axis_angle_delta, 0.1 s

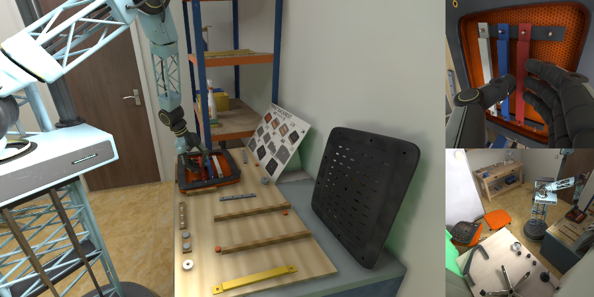R 89 623 67, 23 26 -94, -60 -72 -35, 13, tips 0 -19 176, 30 17 178, 0 17 178, -30 17 178. Base. Camera 798 -8 588, -60 68 -43, 77 64 -5

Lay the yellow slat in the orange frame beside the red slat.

position: 3.6 -2.0 1.4; rotation: -0.06 0.30 -0.95 4.5; gripper: 1.3; thumb: 0.0 0.0 0.0; index: 0.0 0.0 0.0; middle: 0.0 0.0 0.0; ring: 0.0 0.0 0.0
